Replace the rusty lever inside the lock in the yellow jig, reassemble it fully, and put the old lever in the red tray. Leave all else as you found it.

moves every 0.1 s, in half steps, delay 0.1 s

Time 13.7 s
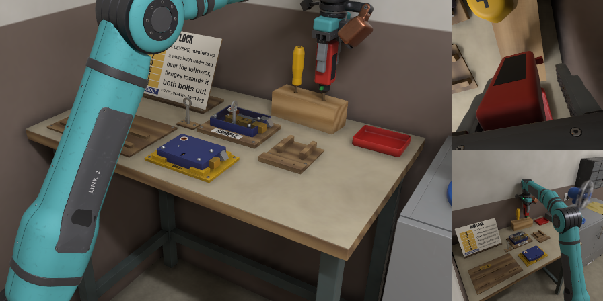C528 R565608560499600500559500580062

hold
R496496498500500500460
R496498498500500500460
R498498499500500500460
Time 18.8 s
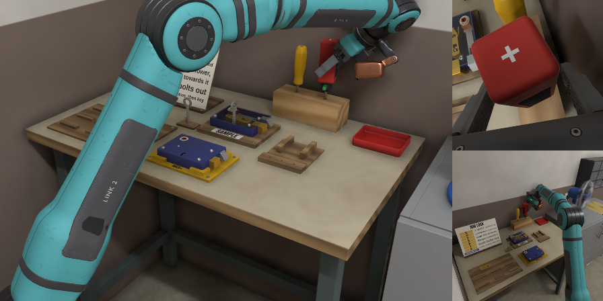C528 R564609561450579536557499582072

R500496496481486457500
R499498497480490459500
R499498497478490459500
R499496497477490460500
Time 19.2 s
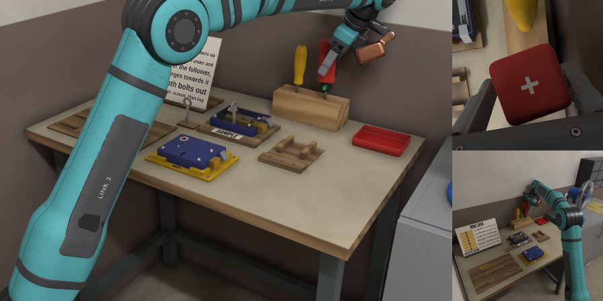C528 R564609560469592522549496587072

R502496496477490460500
R502494496477490462500
R500494496478490463500
R499496497483492473500
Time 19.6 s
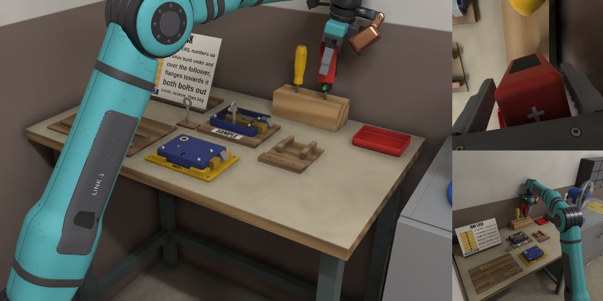C528 R565608560493600506541498591072

R499498497490496483460
R499498497497500492460
R498498499499500497460
R496496498500500500490
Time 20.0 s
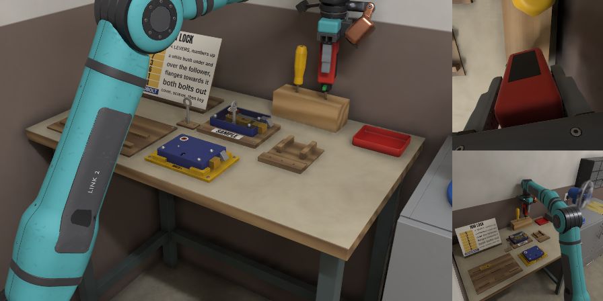C528 R565609560501600501540499592042

R498496499500500500490
R496496498500500500490
hold
hold
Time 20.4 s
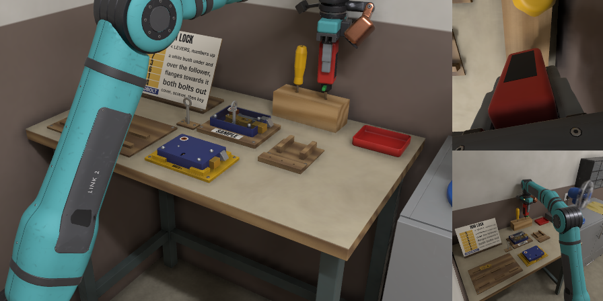C528 R565609560501600501540499592042

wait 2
R498470499
R498440499
R496400498
R489380495
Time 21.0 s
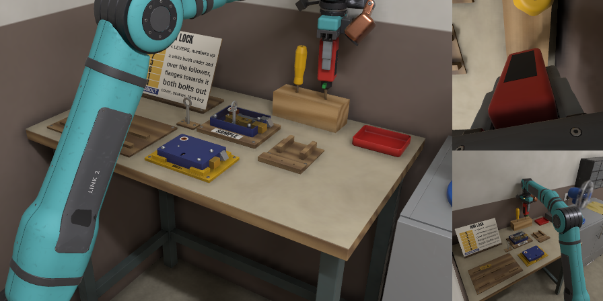C528 R565603560501600501540499592042

R455392477
R415424459
R379462442
R365484434
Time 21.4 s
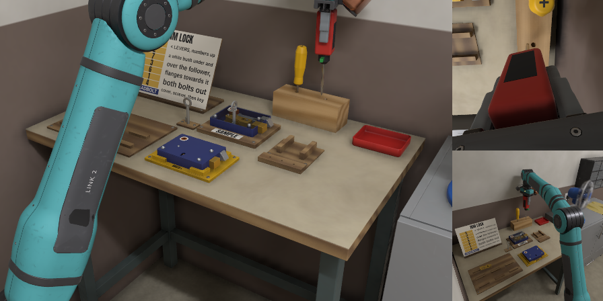C528 R554587554501600501540499592042

R361500432
R361504432
R360502431499502502500
R358502431
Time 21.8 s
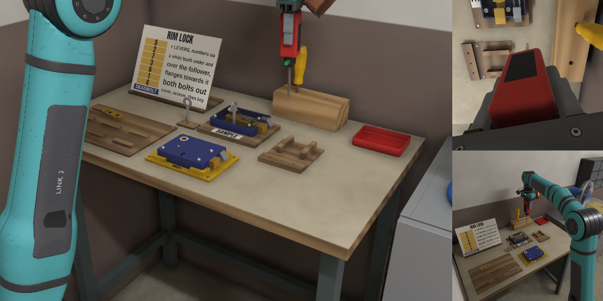C528 R533587544501600501540499592042

R359502429
R360502431
R360500431501500503500
R360500431
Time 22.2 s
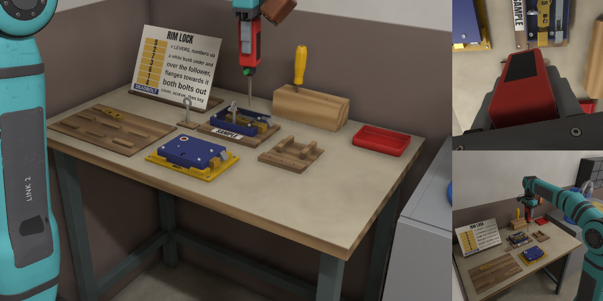C528 R508589532501600501540499591042

R360502431
R360502431
R361504432
R366508432499500502500
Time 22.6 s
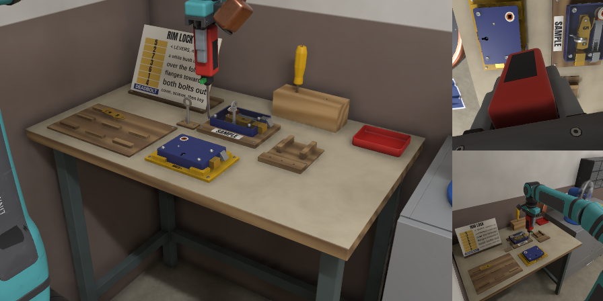C528 R484590520500600501541499591042

R389532443
R417556459
R455558479
R480540492
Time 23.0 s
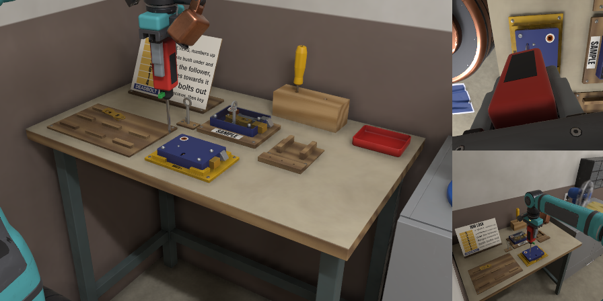C528 R465597510500600501541499591042

hold
R499502497
hold
hold
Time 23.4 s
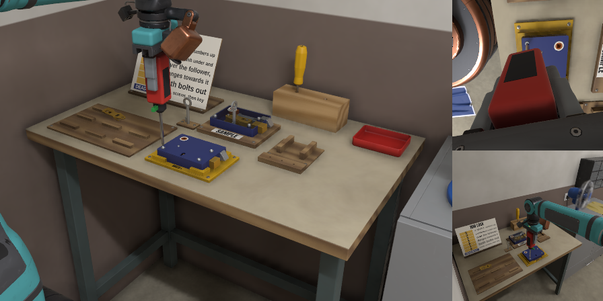C528 R464601510499600501540500591042

hold
hold
R501496498
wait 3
R501498498
R501502498
R500506500
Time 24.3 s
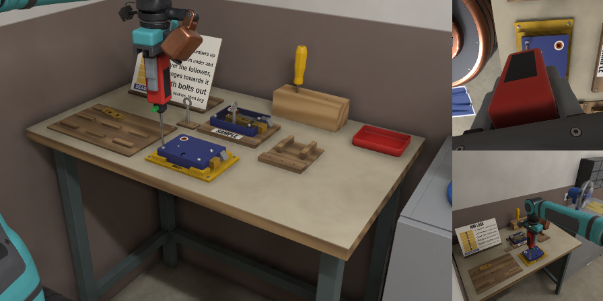C528 R464601510499600501540500591042

R498508499
R498508499
hold
hold
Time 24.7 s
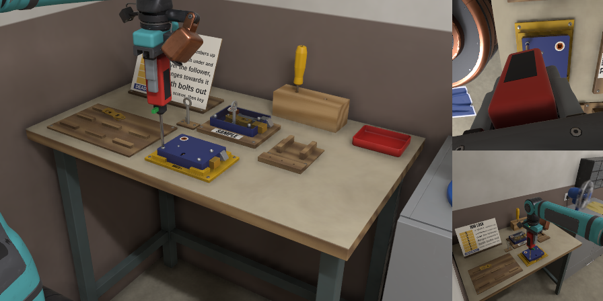C528 R464601510499600501541500591042

hold
hold
hold
hold
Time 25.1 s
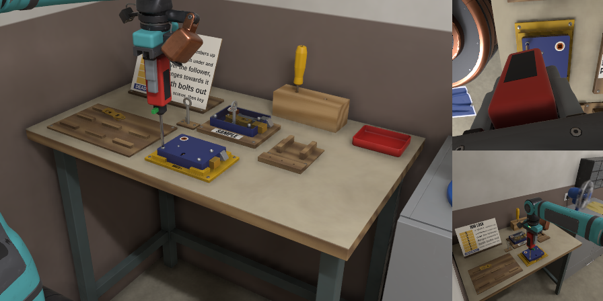C528 R464602510499600500541500591042

R501506498
hold
hold
hold
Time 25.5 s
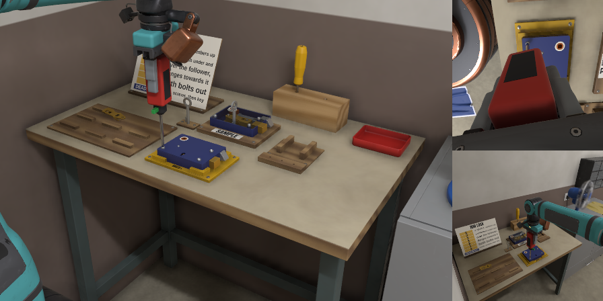C528 R464602510498600501541500591042

hold
R501506498
hold
hold
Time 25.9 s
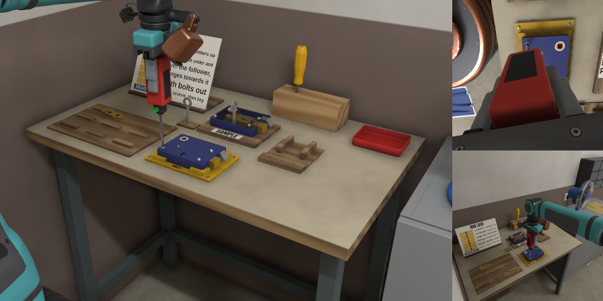C528 R464601510498600501541500591042

R500506500
hold
hold
hold
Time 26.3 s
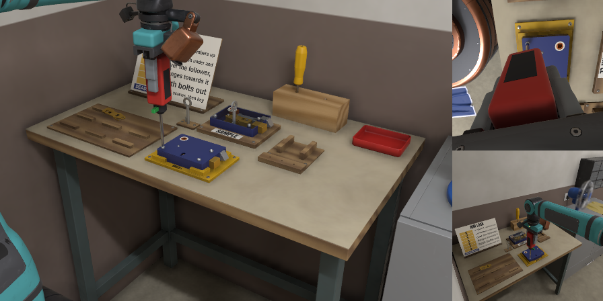C528 R464601510498600500541500591042

R499506497
hold
hold
hold
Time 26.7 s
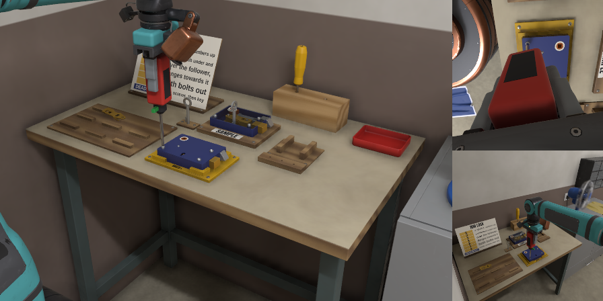C528 R464601510499600501541500591042

hold
R501506498
hold
hold
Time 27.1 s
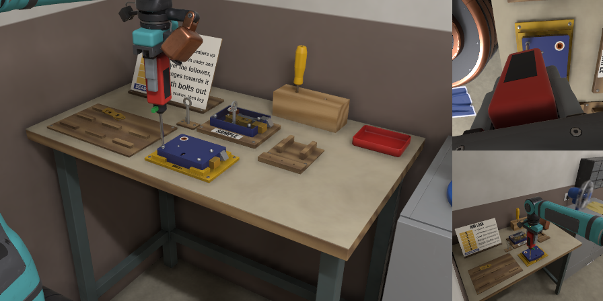C528 R464601510498600501541500591042

hold
hold
hold
hold
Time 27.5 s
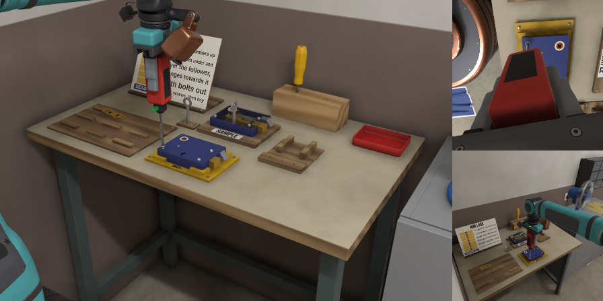C528 R464601510498600501541500591042

R500506500
hold
hold
hold
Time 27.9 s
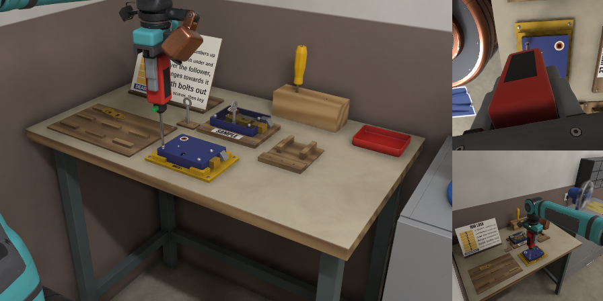C528 R464601510498600500541500591042

R501494498
hold
R502492501
R501490503
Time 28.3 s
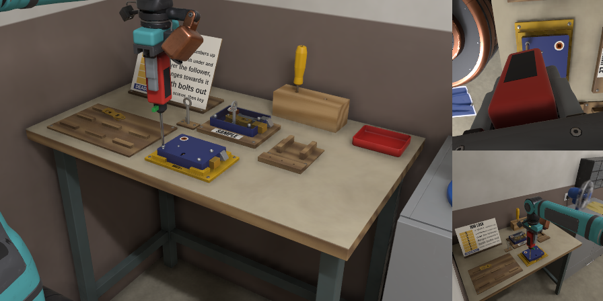C528 R464601510498600500540500591042

R499490502
R496490500
R493492497
R494490493
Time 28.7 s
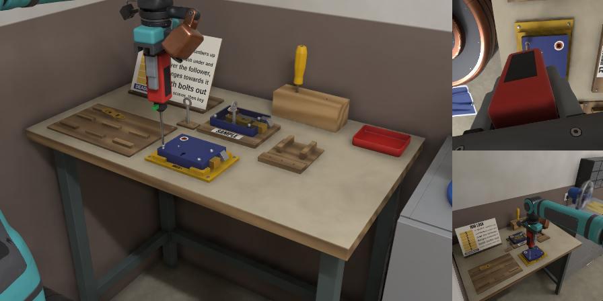C528 R464600510499600500540500591042

R498492490
R506490490
R516488487
R530484480
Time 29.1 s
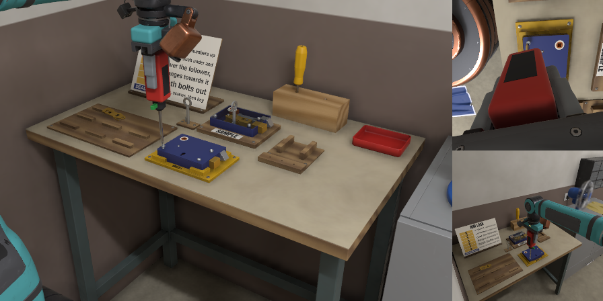C528 R464599509499600501541500591042

R554486464
R578490448
R593494437
R591498438
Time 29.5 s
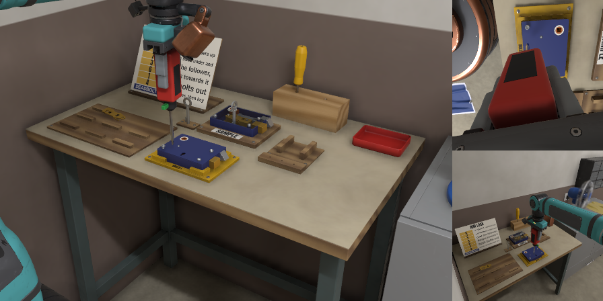C528 R474597503499600501540499591042

R567508454
R537518474
R513516490
hold
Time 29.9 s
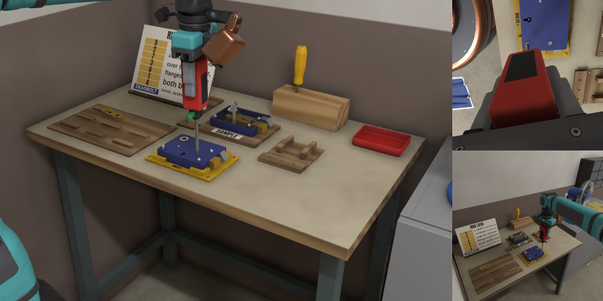C528 R485600496499600501540500591042

hold
hold
R499498497
R499502497
R499506497
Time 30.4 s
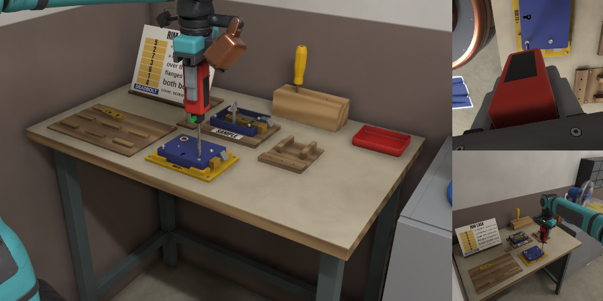C528 R485601495499600501540500591042

R498508499
R498510499
R499510497
hold
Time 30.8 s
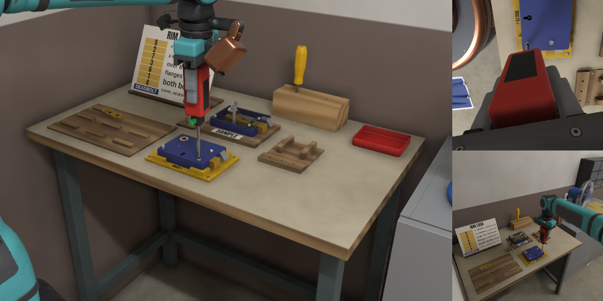C528 R485602495499600501540500591042

hold
R500506500
hold
hold
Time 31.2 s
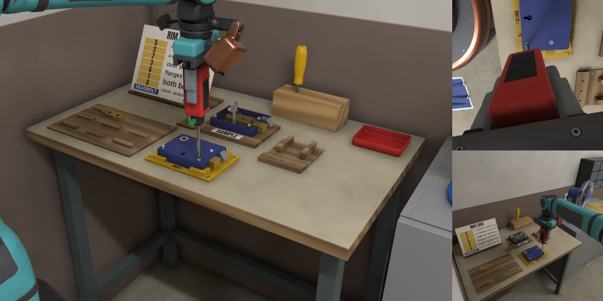C528 R485602496498600501541500591042

hold
hold
hold
hold
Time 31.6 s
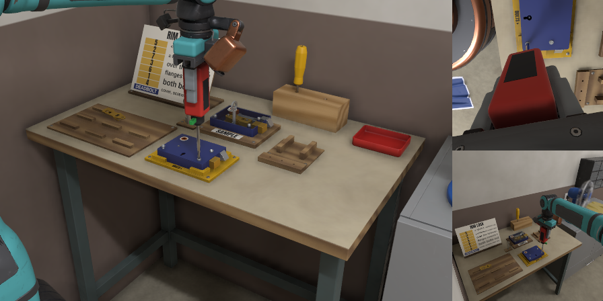C528 R485602496499600501541500591042

hold
hold
R499506497
hold
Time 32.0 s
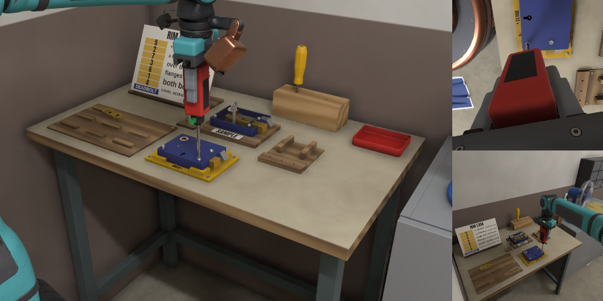C528 R485601496499600501541500591042

hold
hold
hold
hold
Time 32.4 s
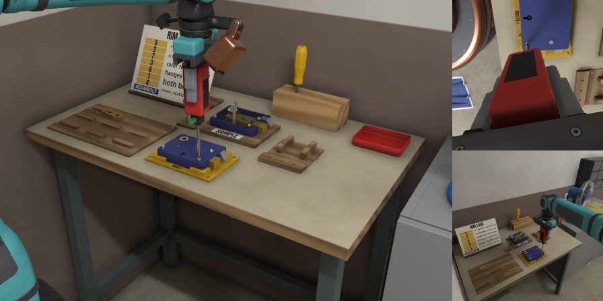C528 R485601495499600501541500591042

hold
R501506498
hold
hold
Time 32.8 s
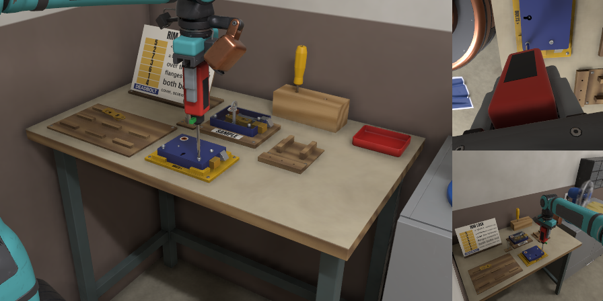C528 R485601495498600501541500591042

hold
hold
hold
hold
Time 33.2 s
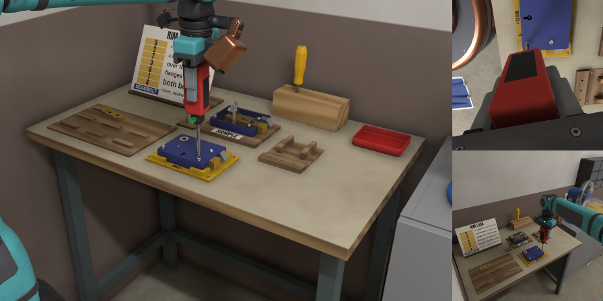C528 R485601495498600501541500591042

hold
R499506497
hold
hold
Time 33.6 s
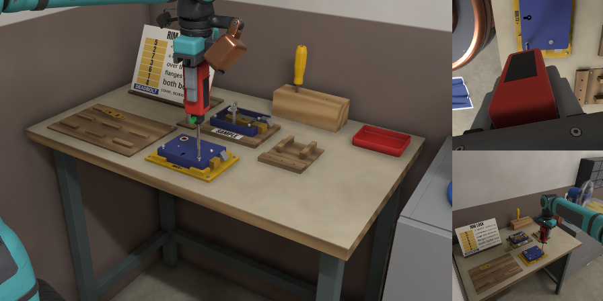C528 R485601495499600501541499591042

hold
hold
hold
R498500499
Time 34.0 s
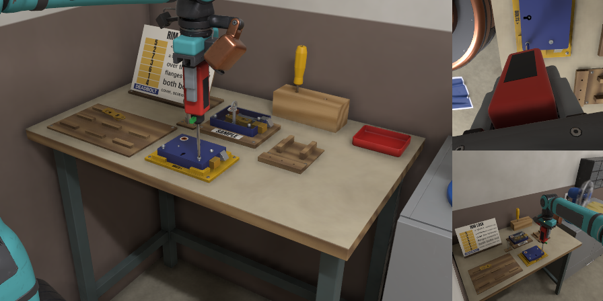C528 R485601495499600501541499591042

R497496501
R497492501
R496490500
R495490496
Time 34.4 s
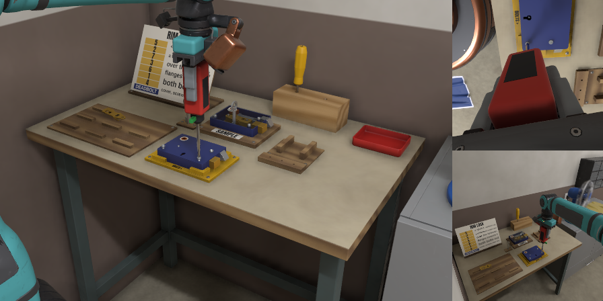C528 R485600496499600501540500591042

R496492494
R501492492
R505492493
R508492497
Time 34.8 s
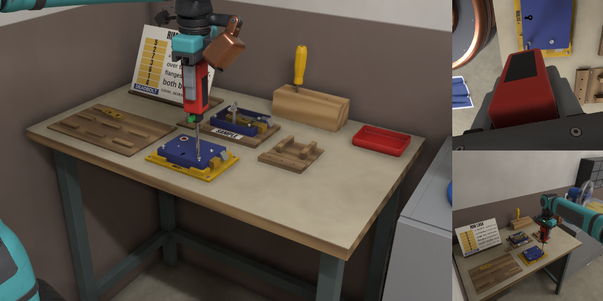C528 R485600495499600501540499591042

R507492503
R507486509
R509482519
R523484540
